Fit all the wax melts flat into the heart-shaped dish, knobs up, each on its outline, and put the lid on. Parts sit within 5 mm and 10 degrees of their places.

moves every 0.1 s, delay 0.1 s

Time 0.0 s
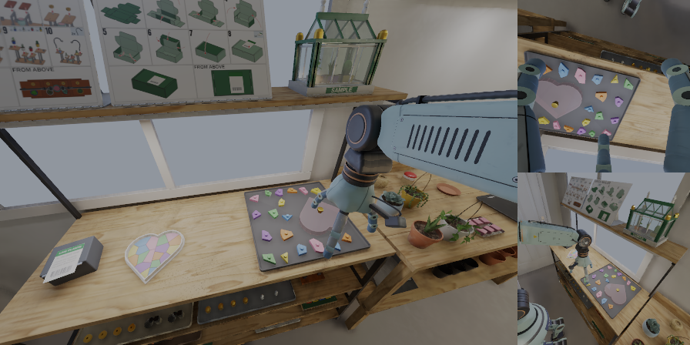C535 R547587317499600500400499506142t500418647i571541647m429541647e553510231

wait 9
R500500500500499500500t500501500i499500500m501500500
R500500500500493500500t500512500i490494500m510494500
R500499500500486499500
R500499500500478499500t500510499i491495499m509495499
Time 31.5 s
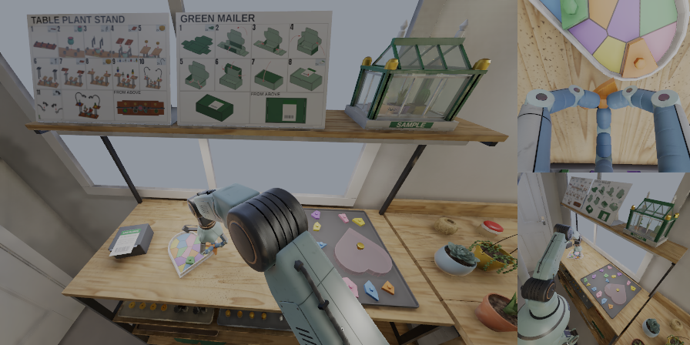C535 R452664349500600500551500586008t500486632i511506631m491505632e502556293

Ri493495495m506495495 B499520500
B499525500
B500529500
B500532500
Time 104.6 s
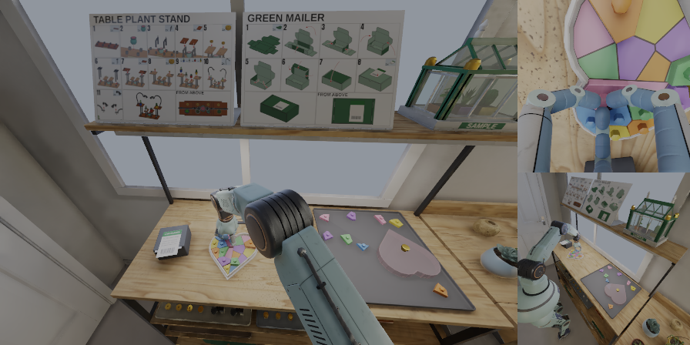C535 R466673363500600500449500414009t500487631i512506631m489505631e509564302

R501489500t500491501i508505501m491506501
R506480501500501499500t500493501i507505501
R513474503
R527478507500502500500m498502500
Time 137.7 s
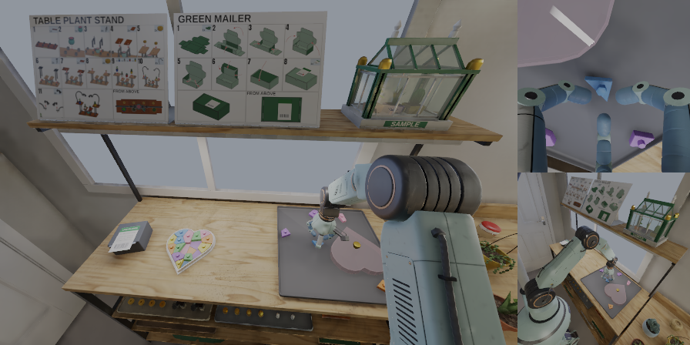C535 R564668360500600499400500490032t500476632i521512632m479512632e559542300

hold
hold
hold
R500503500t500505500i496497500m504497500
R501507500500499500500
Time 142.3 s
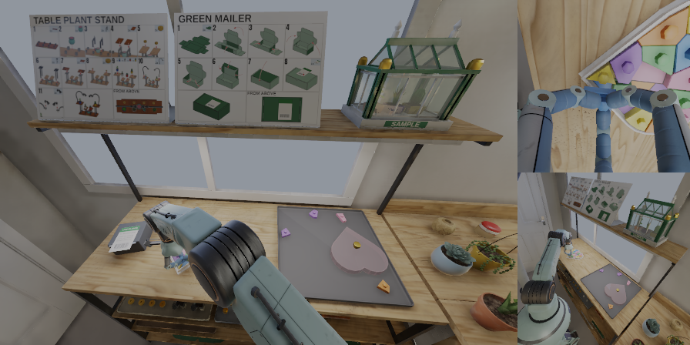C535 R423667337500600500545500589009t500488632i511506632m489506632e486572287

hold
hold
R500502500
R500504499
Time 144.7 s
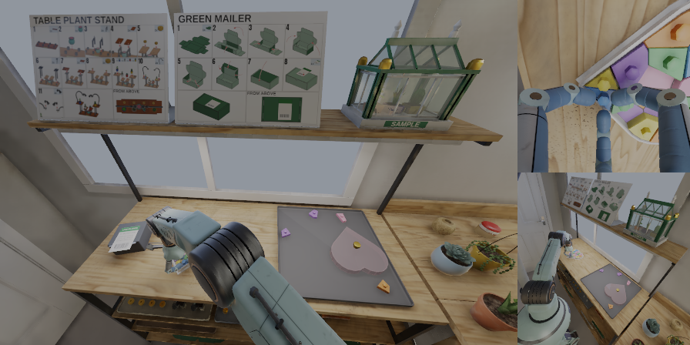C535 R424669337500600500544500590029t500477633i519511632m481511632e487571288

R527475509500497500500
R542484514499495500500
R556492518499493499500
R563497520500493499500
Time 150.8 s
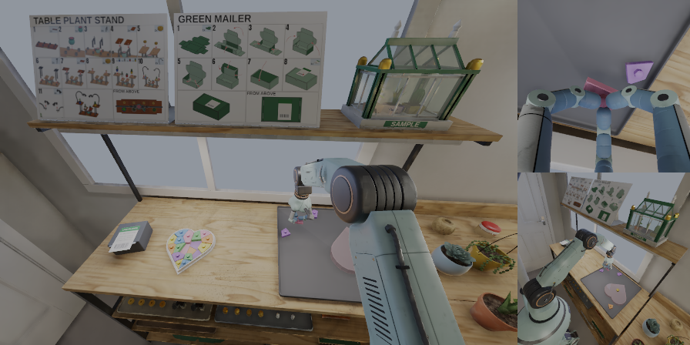C535 R535659379500600500401500513008t500487631i510506631m489506632e545549305

R432500482499468500500
R432500482500467501500
R432500482500467501500
R433500482499468501500
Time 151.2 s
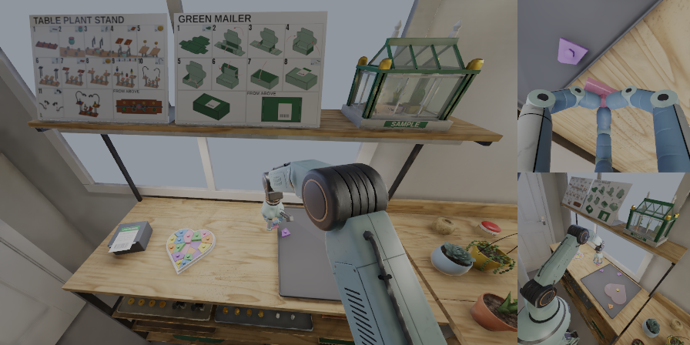C535 R505659370501600500407501464008t500487631i510506631m489506632e530548302

R432500482499468501500
R431500482500468500500
R431500482500467500500
R432501482500468501500
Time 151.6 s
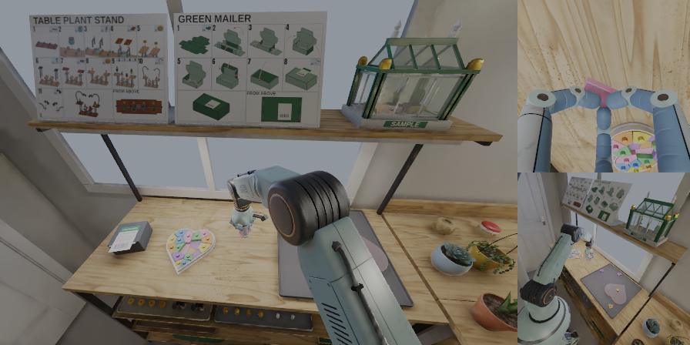C535 R475659362501600500435501424008t500487631i510506631m489506632e515552298

R433500483500468501500t500504498m508495494
R435501483500469501500
R440503484500472501500
R452508487500477500500
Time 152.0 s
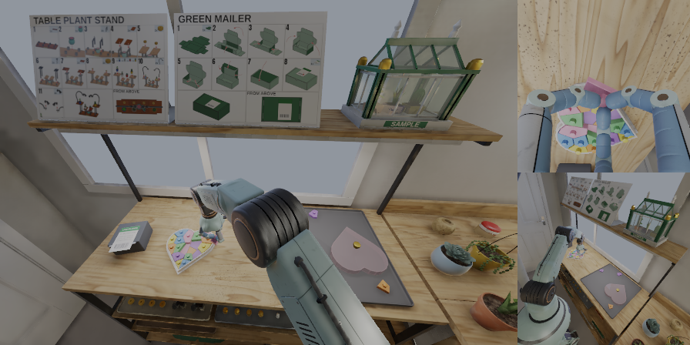C535 R447659354500600500476500403008t500487632i510505631m489506632e501561295

R466512491500484500500t500505497
R482511495500491501500
R493507498
R498504500
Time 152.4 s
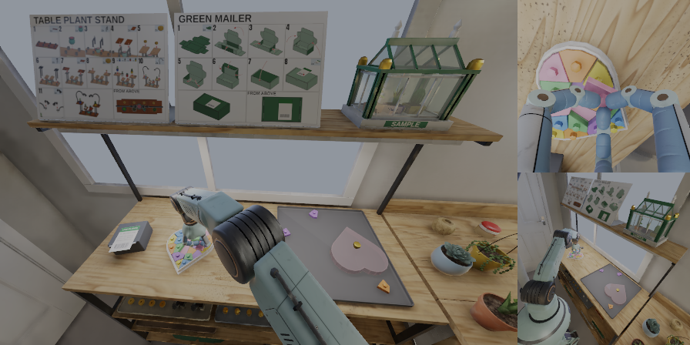C535 R437663351500600500492500400008t500487632i510505631m489506632e495568294

hold
hold
hold
B500502500
B500508499
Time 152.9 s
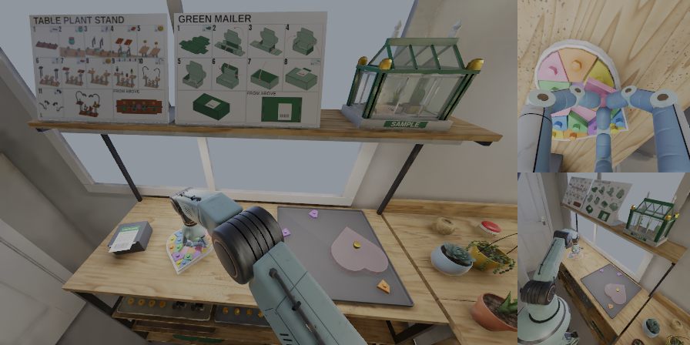C535 R437664351500600500492500400008t500487632i510505631m489506632e494569294

B500516499
B500524498
B500529498
B500530498
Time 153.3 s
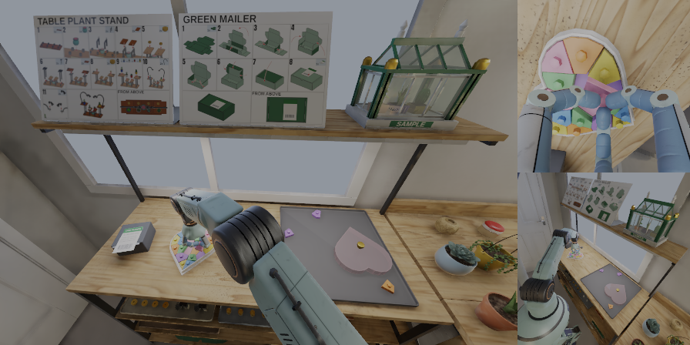C535 R437664352500600500492500400008t500487632i510505631m489506632e493569294

B500527498
B500522498
Ri494497496 B500516498
B500508499
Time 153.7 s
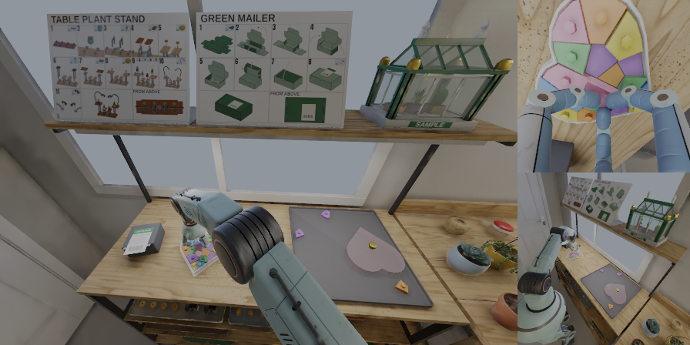C535 R437664351500600500492500400008t500487632i510505631m489506632e495569294

hold
hold
hold
hold
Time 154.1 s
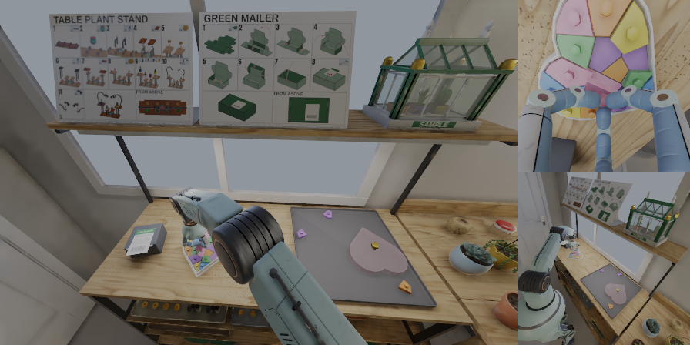C535 R437664352500600500492500400008t500487632i510505631m489506632e494569294

hold
hold
hold
hold
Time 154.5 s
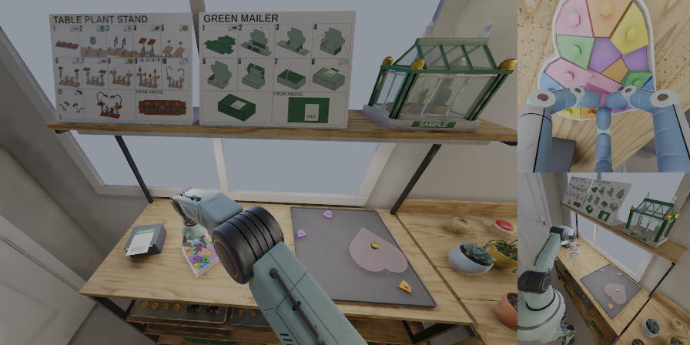C535 R437664352500600500492500400008t500487632i510505631m489506632e495569294

R498502498
R497503496
R497503496500501500500
R498503497
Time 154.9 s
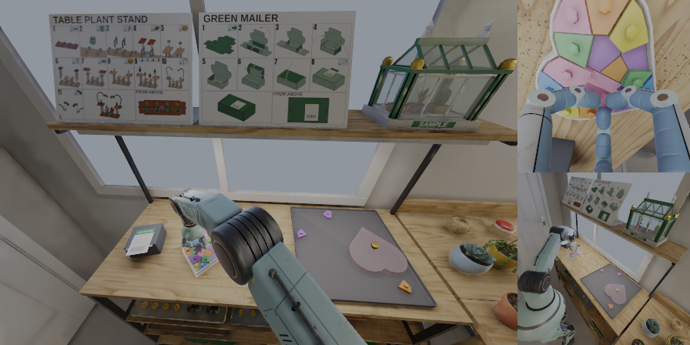C535 R437665350500600500492500400008t500487632i510505631m489506632e494569294

R499504499
R500505500
R500506500
R500506500
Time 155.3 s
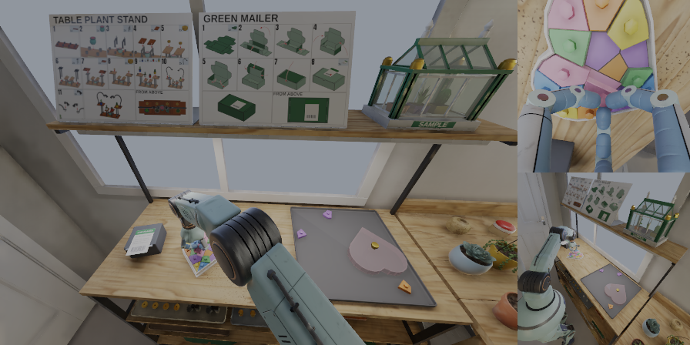C535 R436667350500600500491500400008t500487632i510505631m489506632e494570294

R500505500
R500505500
R500505500
R500505500
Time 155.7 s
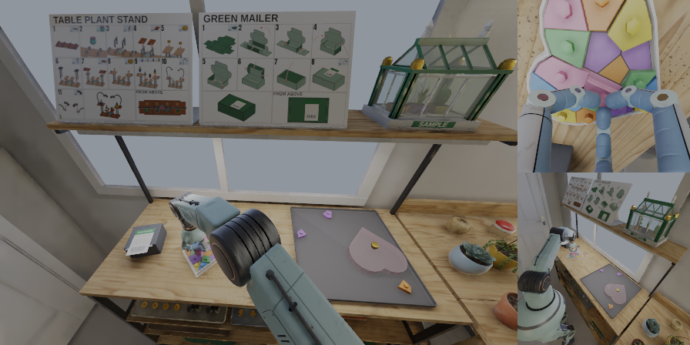C535 R436669350500600500491500400008t500487632i510505631m489506632e493571294

R500505500
R500505500
R500505500
R500505500
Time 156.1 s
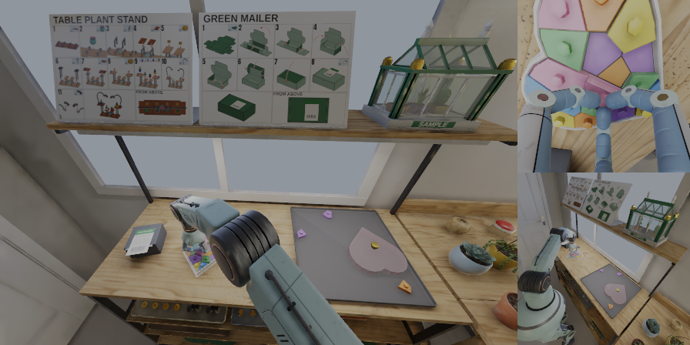C535 R436671350500600500491500400008t500487632i510505631m489506632e493572295

R500505500
R500504500
hold
hold
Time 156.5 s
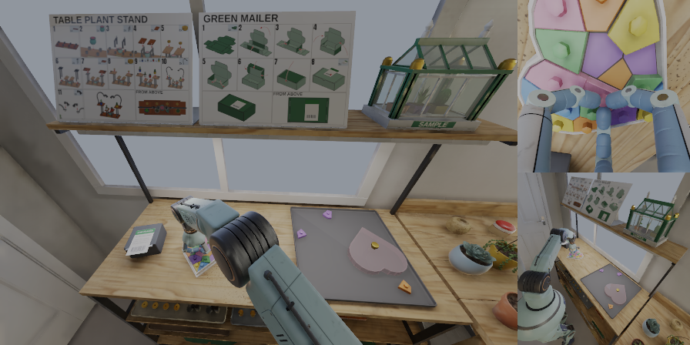C535 R436673350500600500491500400008t500487632i510505632m489506632e493573295

R500501500t500504498i496498498m506496496
Rt500501499i499499499m502499499
R500500500t500499500i501501500m499501500
Rt500496500i503502500m497502500
R500496500t500494500i506503500m495503500
R501489500t500490501i509505501m491505501
R506479502500503500500i508505501
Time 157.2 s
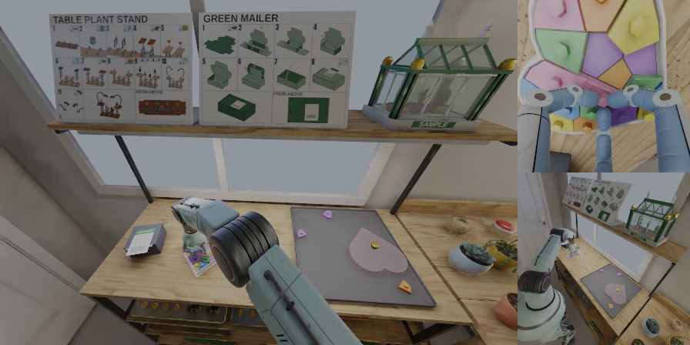C535 R436671350500600500491500400017t500482632i514508632m486508632e493572294

R513472504500508500500
R528478509500516500500
R543487514500524500500
R555494519499531500500
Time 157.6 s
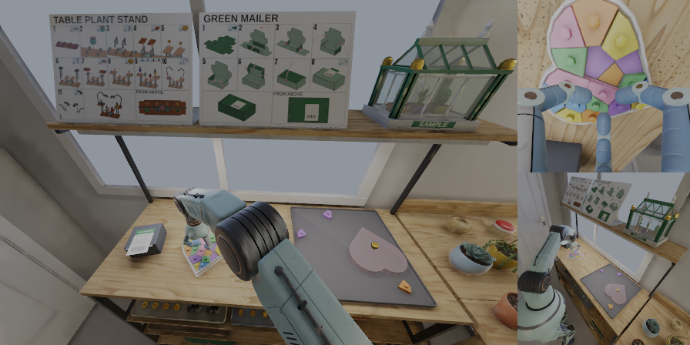C535 R445662353500600501473501404031t500476633i521512633m480512633e501561295

R563498521499536500500m499500500
R568500522500539500500
R567500522500539499500
R568500523500539499500
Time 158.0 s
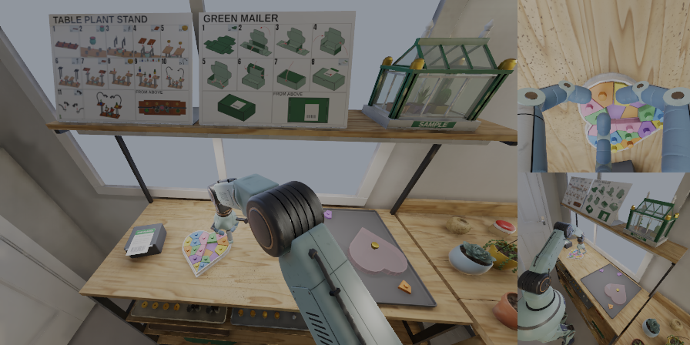C535 R473661363499600500427500432032t500476633i521512633m479512633e516554300

R567500523500539499500
R568500523500539499500
R569500522500539499500
R569500523501540500500
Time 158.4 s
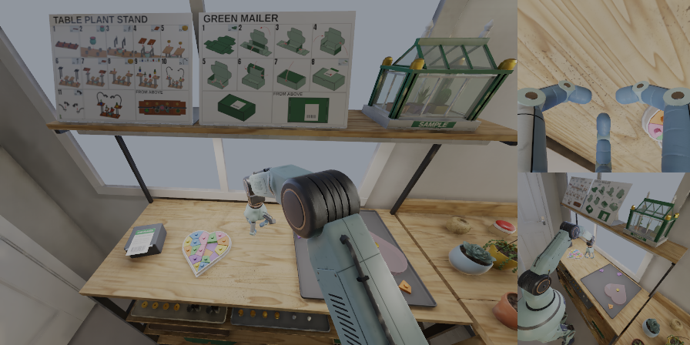C535 R503661373500600500401500485032t500476633i521512633m479512633e531552304

R567500522501539500500
R568500523500540499500
R568500523500539499500
R567500522500538499500
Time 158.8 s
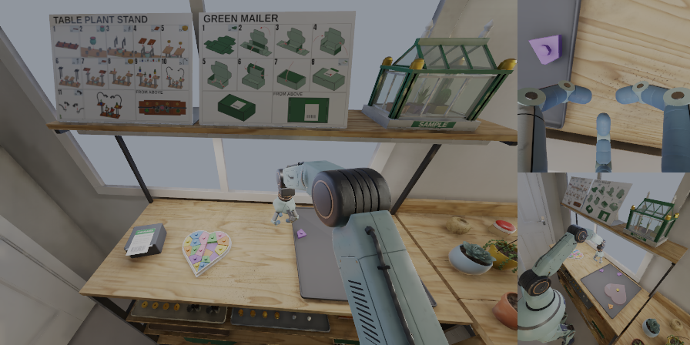C535 R533661383500600500410500544032t500476633i521512633m479512633e546555309

R567500522500539499500
R568500522500540499500
R567501522501539500500
R564503522501537500500
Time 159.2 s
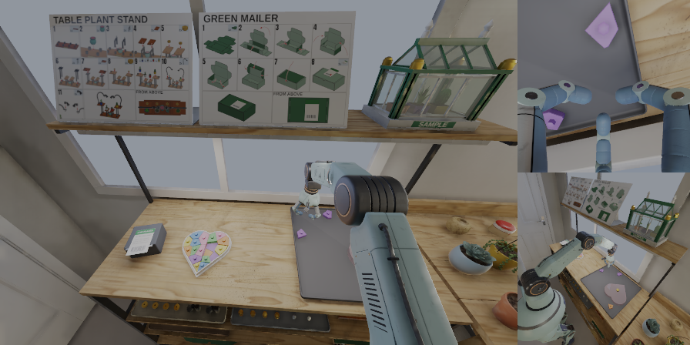C535 R562661393500600499451500587032t500476633i521512633m479512633e560565314

R561506521500535499500
R547511516500527499500
R532516511501519499500
R518513506501511499500
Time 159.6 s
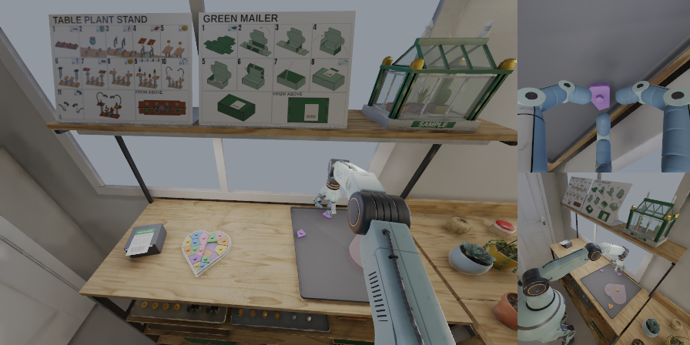C535 R586665401500600499496501600032t500476633i521512633m479512633e571584319

R507508503
R502503502501501500500
hold
R500500500
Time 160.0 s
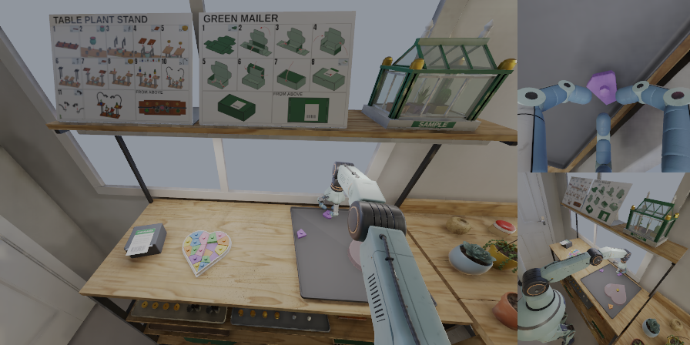C535 R589668403500600500503500600032t500476633i521512633m479512633e572587319

hold
R499501500t500505500i496498500m505498500
R499504500
R499508500t500505500i496498500m505498500
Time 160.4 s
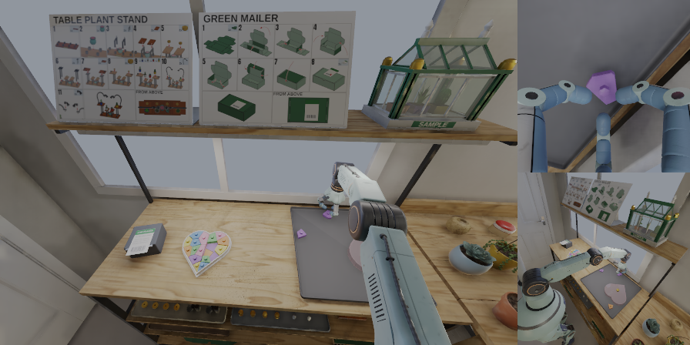C535 R589668403500600500503500600028t500478633i519511633m481511633e572587319

R500512500t500504500i496497500m505497500
R500513500t500503500i496497500m505497500
R500511500t500504500i496497500m505497500
R500509500t500504500i495498500m505497500
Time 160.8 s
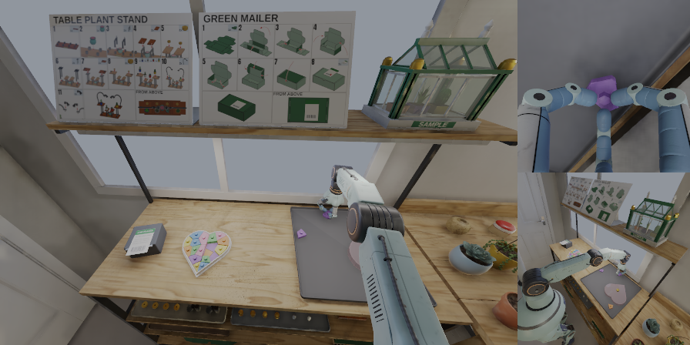C535 R589673402500600500503500600016t500483633i515508633m487508633e572590320

Rt500504500i495498500m505497500
Rt500502500i499500500m500499500
Rt500502498i497498497m503498497
Rt500504496i493496494m507496494
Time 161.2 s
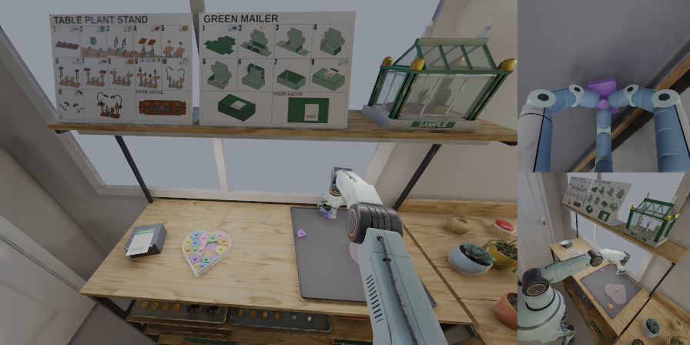C535 R589675403500600500503500600010t500486633i512507633m489506633e572590320

R500502500t500506495i491495493m509494493
hold
Rt500505497i492495495m508495495
hold
R500500500
R500496500
R499490499
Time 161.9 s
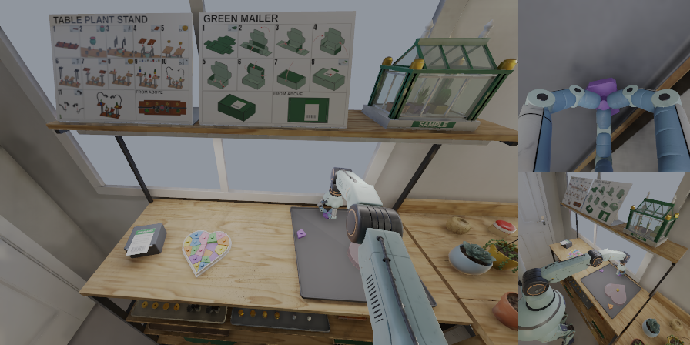C535 R589675402500600500503500600009t500487632i512506632m490506632e572590320

R494477498500497500500
R486466496499494500500
R471467491499488500500
R457475486500482500500
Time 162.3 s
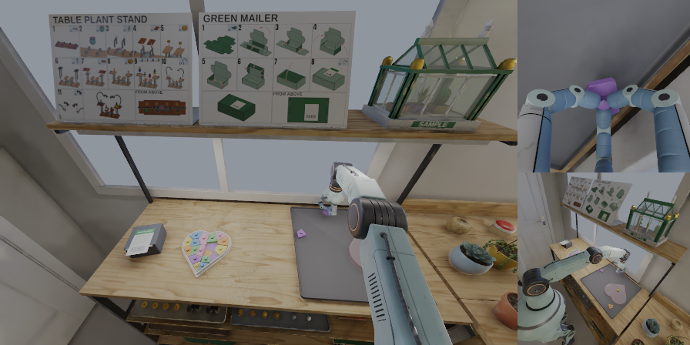C535 R585664401500600500496500600009t500487632i512506632m491506632e568577318

R442485482500477500500
R434495479500473500500
R429499478499471500500
R430500478499471500500
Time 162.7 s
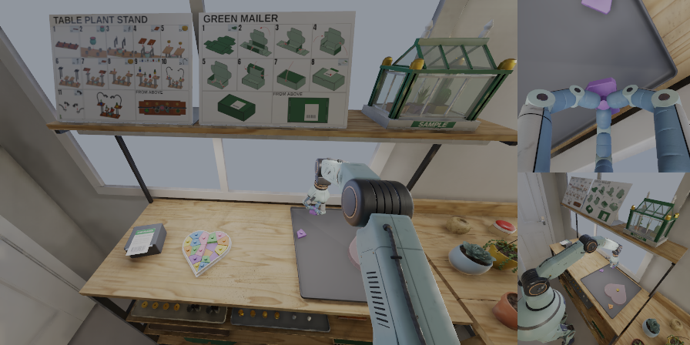C535 R559659393500600501460500592009t500487632i512506632m491506632e555560312

R429500478499470500500
R430500479500471501500
R430500479500471501500
R429500478499471501500
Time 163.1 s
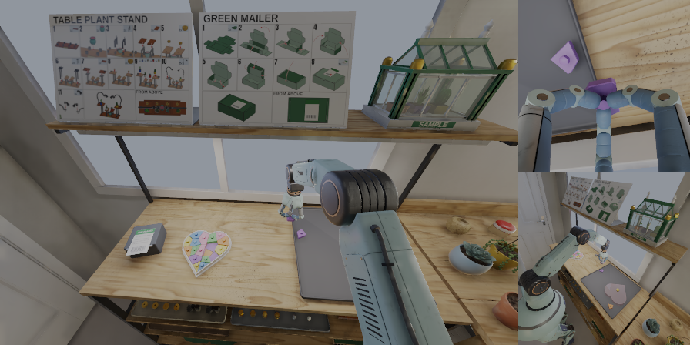C535 R528659383501600501424500565009t500487632i512506632m491506632e539553307

R431500479499471500500
R430500479500471500500
R429499478500471501500
R429500478499471501500
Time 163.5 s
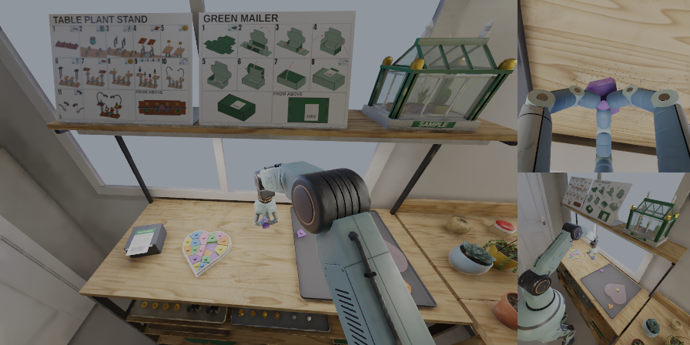C535 R497659373501600501403501526009t500487632i512506632m491506632e524552302

R431500479499471501500
R430501478500471501500
R433504479500473500500
R438509481500475500500
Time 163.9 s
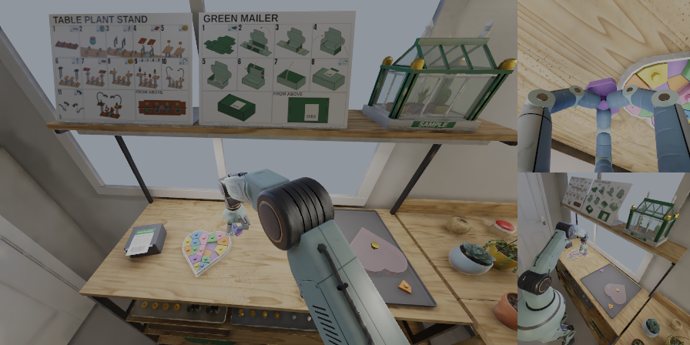C535 R467659363500600500402500483009t500487632i512506632m491506632e509558298

R450516485500479501500
R466520490500486501500
R481516495500492501500
R493510498
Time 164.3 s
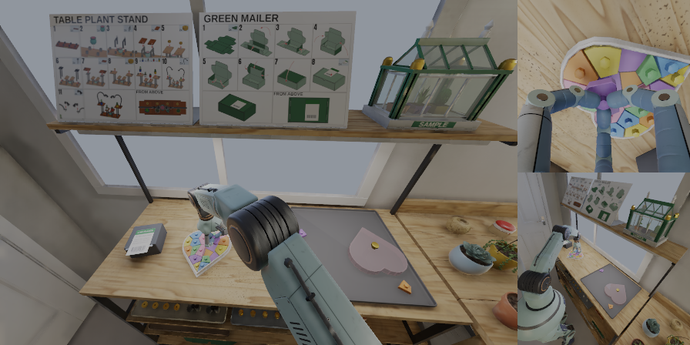C535 R447666357500600500410500456009t500487632i512506632m491506632e499567297

hold
R500501500500500500500
R500500500
hold
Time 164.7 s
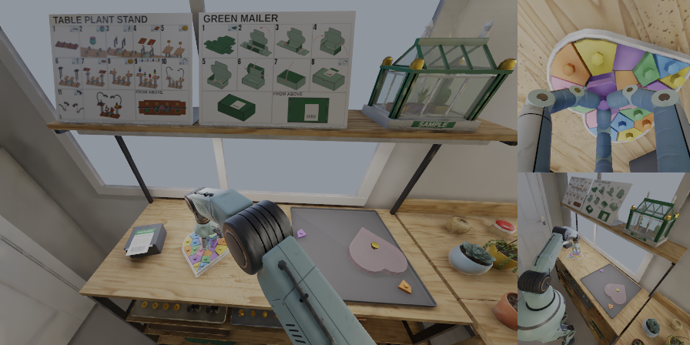C535 R446667357500600500411500455009t500487632i512506632m491506632e499568297

hold
R500502500
R500505499
R499506499
